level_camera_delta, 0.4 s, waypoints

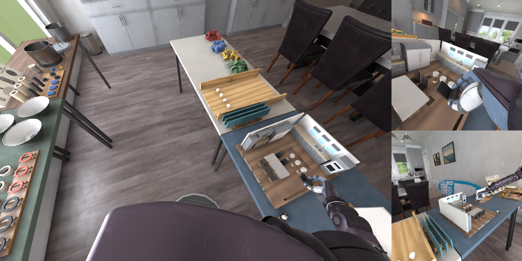R 504 619 115, -18 87 46, 78 -16 61, 19, tips 13 25 104, 19 58 105, 5 54 104, -8 36 47, -18 35 43. Base. Head 10 58. Camera 732, 0 85 53, 100 0 0

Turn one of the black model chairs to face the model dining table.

R499510492530519526485t502513496i499490498m500498499r500500500l501499501 B500500500 E499500
